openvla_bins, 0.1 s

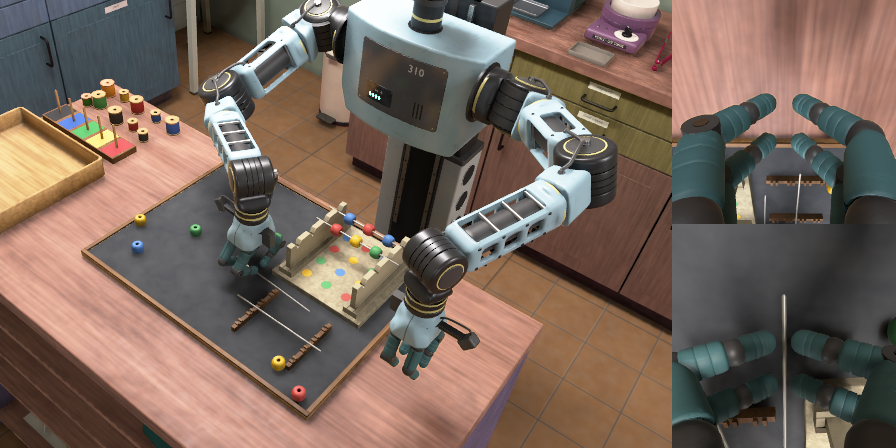R -160 83 1284, -8 74 67, 65 -47 59, 9, tips 19 -13 109, 19 13 109, -19 13 109, -19 -12 109. L 114 212 1049, -8 74 67, -60 50 -62, 11, tips 19 14 131, 19 -14 131, -19 -14 131, -19 14 131. Base. Camera 949, 8 -74 -67

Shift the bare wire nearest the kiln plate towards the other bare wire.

128 129 129 128 128 128 21 128 128 128 128 128 128 128 128 128 128 128 128 128 128 128 128 128 128 28 128 128 128 128 128 128 128 128 128 128 128 128 128 128 128
